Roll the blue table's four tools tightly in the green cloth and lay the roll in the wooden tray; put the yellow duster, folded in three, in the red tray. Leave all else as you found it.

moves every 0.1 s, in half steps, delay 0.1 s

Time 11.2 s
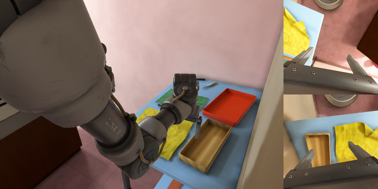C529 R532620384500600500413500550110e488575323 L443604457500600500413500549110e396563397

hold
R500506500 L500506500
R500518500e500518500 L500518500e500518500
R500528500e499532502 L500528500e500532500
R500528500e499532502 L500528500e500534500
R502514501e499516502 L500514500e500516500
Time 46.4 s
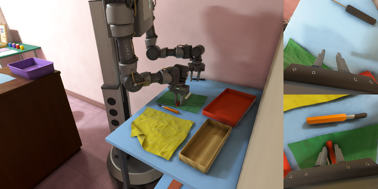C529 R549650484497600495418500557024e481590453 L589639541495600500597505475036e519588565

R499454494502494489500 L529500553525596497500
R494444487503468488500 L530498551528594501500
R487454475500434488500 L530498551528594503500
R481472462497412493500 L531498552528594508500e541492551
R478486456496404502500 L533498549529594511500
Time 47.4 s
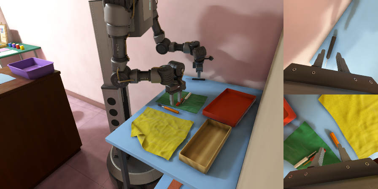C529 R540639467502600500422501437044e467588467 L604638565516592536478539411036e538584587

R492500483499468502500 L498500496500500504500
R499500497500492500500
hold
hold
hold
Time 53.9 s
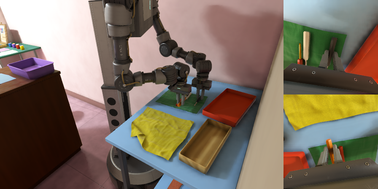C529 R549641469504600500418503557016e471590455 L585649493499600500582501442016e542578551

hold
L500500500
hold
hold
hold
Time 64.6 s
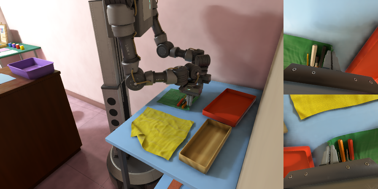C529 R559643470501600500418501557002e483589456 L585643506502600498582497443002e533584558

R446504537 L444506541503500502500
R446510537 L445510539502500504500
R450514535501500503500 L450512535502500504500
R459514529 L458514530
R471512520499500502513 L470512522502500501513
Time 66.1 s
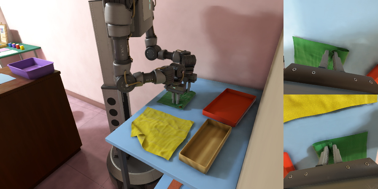C529 R544646481500600500418500557015e472590453 L569646517500600500582500443015e516588564

R441470539 L442472542499500497500
R419488551 L420490557
R414500560 L412500563
R417506559 L417504562
R430506549501500503500 L432506550500500500500
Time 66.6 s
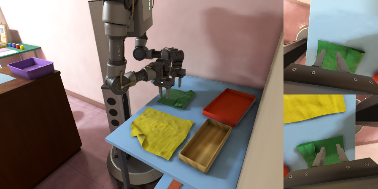C529 R526641493504600500418503557036e464589446 L551641529501600499582499443036e494588566

R449504537 L450504535
R473502521 L472502518
R491502506499498502500
hold
hold
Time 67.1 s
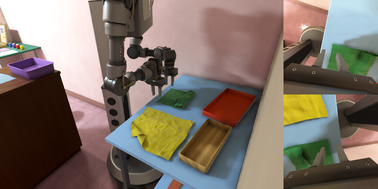C529 R517642499503600500418502557036e464588442 L542642536501600499582499443036e483587574

R505514496 L506516499
R510528495499502502500 L509530496
R513538494 L511538497
R512540496 L509540496
R508536495 L506536499
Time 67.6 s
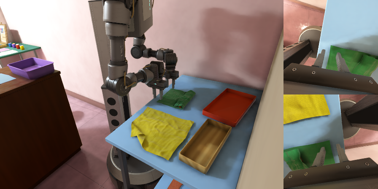C529 R519649498502600499418502558036e467589441 L544649535501600500582499443036e493589584

R502528497500500500491 L501528498498500499491
R502516497 L502516497
R506510494499500502482 L503512495499500502482
R507510493501500503500 L510512492
R510510492501500503491 L508512495501500503491
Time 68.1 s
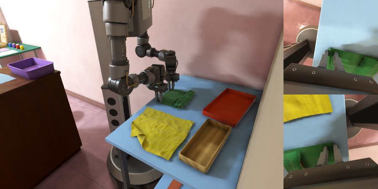C529 R520652498502600499418502557018e469589441 L545652534502600499582497443018e499589589

R511510490 L510512495501500503500
R507510493502500501495 L507512497501500503495
R507510493 L508512495
R506510494 L507512497
hold
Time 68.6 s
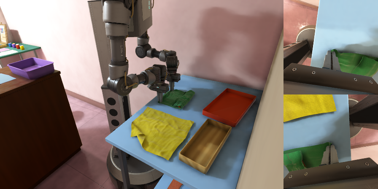C529 R522652497502600499418502557002e468589442 L546652533502600499582498443002e500589586

hold
L506512499
hold
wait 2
Le502500515
Le496498518
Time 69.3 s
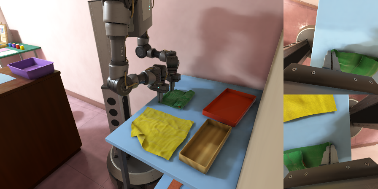C529 R522652496502600499418502557002e468589442 L546652533502600499582498443002e500589585

hold
Le501498522
R505506496 L506510499
R506490494 L507492497e487498499
R510470492 L510472495e478498479
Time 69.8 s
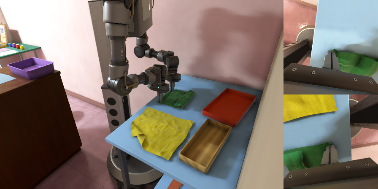C529 R522652496501600499418502558002e468589442 L547652533502600499582498443002e497589587

R516444489503500495500 L517444487499502497500e473498460
R525430482505500489500 L523430481497500493500e481498451
R539432470505500484500 L539432470495500492500e501500444
R556444462505500484500 L555444461495500492500e526502446
R568460455501500487500 L569460453497500493500e549502450
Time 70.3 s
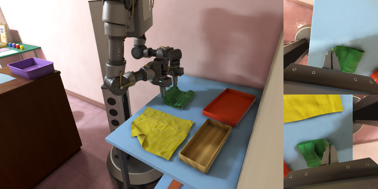C529 R528638492508600503418505558002e462589445 L553638528505600496582494443002e492589577

R574474452499500490500 L573474451496500495500e564502457
R574494449498500496500 L574494449500500500500e576500457
R571512450496500502500 L571512450502500504500
R571528450495502509500 L569528449502500504500
R566540454494502513500 L566540454501500503500
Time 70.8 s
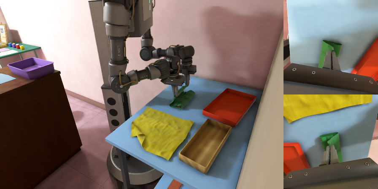C529 R546633479514599503419510557002e467590452 L571633516506600496582492443002e510589564

R555552461496500514500 L557552460502500504500
R543556468497500512500 L545556469502500504500
R530550478498500511500 L530550478504500505500
R517538484500500507513 L517540487503500507513
R507522493 L507522493502500504500
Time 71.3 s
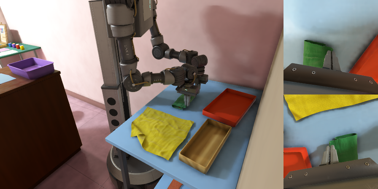C529 R560646470502600500418501558002e483590454 L585646506502600499582498442002e531585560

R502506497500500500500
R499500502
hold
R500500500
hold
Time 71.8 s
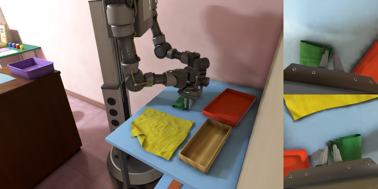C529 R561649469500600500418500557015e485590454 L586649505500600500582500442015e534584559

hold
hold
R494474506499500497500 L496478502496500495500
R487452513499500494540 L490456505492500490540
R468454532495500490540 L467454515491500488540
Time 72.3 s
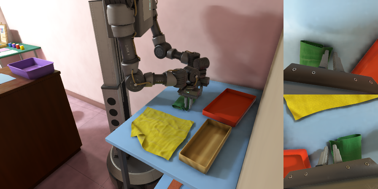C529 R560645470502600500418501557015e483590455 L586646505503600498582497442015e530585560

R452468548491500485540 L446466523491500488540
R447484547490500487540 L445482525494500491540
R458496538492500490540 L456494518497500493540
R479502520496500495540 L478500510498500496540
R495504509498500499538 L495502504498500499540
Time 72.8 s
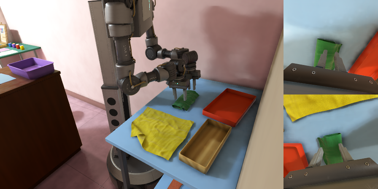C529 R549639480512599492419515557065e478589442 L574639510512599492581486443038e517589570

R501502503 L500502500499500502540
L498500499502500501536
hold
L500500500500500500500
hold
